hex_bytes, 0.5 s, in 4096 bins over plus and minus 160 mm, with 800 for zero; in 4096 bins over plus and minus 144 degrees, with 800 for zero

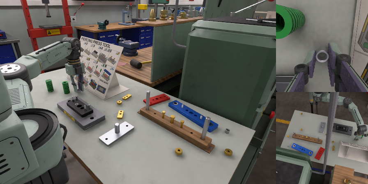R -330 449 874, 0 100 0, 69 0 72, 20. Base. Camera 485, 1 47 88, 100 -2 0

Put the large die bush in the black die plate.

3E180C609800800800FFF800800800
